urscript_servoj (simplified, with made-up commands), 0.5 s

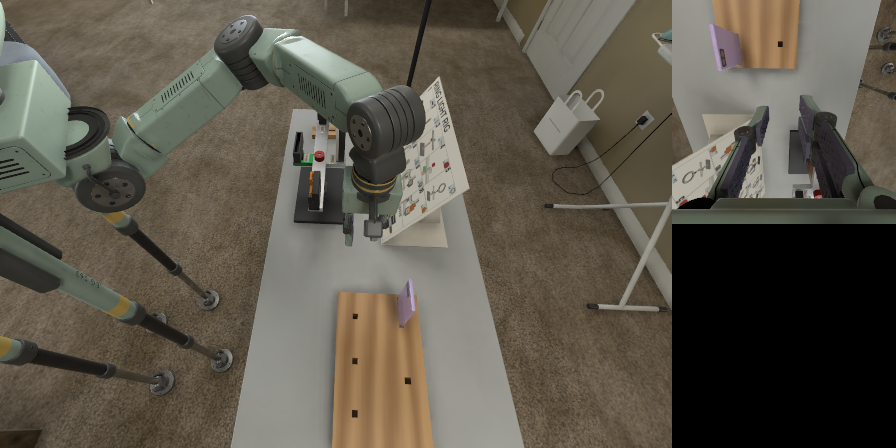R joints -14 113 80 91 66 100 34, 639 -293 1002, -2 1 -100, -90 43 2, 34. Torso joints 615. Base. Camera 473 -536 1475, 23 49 -84, 92 -40 2
servoj([-0.2486, 1.9638, 1.3900, 1.5898, 1.1556, 1.7439, 0.5985])
rq_move(183)
set_torso([0.615])
set_base([0.000, 0.000, 0.0000])

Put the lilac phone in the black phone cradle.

servoj([0.0821, 1.8607, 1.5799, 1.1672, 1.2966, 1.6792, 0.7491])
